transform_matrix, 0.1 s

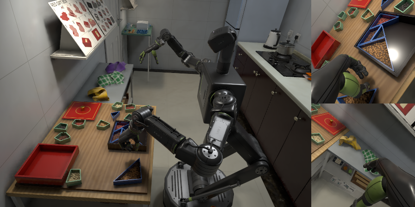R 422 -413 241, 0 0 -100, 100 0 0, 96, tips 15 -12 123, 21 106 124, 4 106 125, -13 107 122, -28 104 102. L 447 303 90, -24 7 -97, -90 35 25, 14, tips 15 -32 124, 24 -61 125, 6 -61 125, -10 -40 66, -22 -40 59. Base. Camera 344 1011 798, 1 -84 -54, -100 -4 4
right matrix: -0.001 1.000 -0.002 0.422 1.000 0.001 0.001 -0.413 0.001 -0.002 -1.000 0.241; gripper: 0.096; thumb: 0.015 -0.012 0.123; index: 0.021 0.106 0.124; middle: 0.004 0.106 0.125; ring: -0.013 0.107 0.122; little: -0.028 0.104 0.102
left matrix: -0.359 -0.903 -0.236 0.447 -0.933 0.353 0.070 0.303 0.020 0.246 -0.969 0.090; gripper: 0.014; thumb: 0.015 -0.032 0.124; index: 0.024 -0.061 0.125; middle: 0.006 -0.061 0.125; ring: -0.010 -0.040 0.066; little: -0.022 -0.040 0.059
base: 0.000 0.000 0.000

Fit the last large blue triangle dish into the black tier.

right matrix: -0.001 1.000 -0.002 0.422 1.000 0.001 0.000 -0.413 0.000 -0.002 -1.000 0.241
left matrix: -0.053 -0.969 -0.241 0.445 -0.998 0.055 -0.001 0.323 0.014 0.240 -0.971 0.090; middle: 0.006 -0.062 0.125; little: -0.021 -0.039 0.059
